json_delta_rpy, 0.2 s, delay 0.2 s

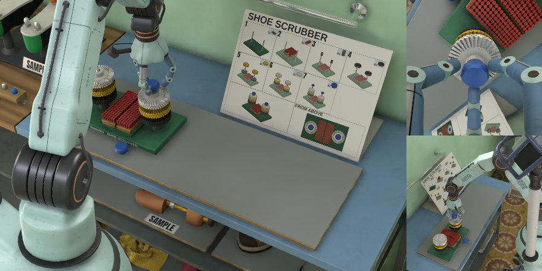R 437 230 188, 0 1 -100, 91 41 0, 41, tips 0 -28 147, 25 14 147, -24 14 146. Base. Camera -464 -836 1274, 52 52 -68, 68 -73 -4

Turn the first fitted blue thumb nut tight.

{"arm": {"position": {"x": 0.0, "y": 0.3, "z": -0.2}, "rotation": {"roll": 0.0, "pitch": 0.1, "yaw": 25.1}}}
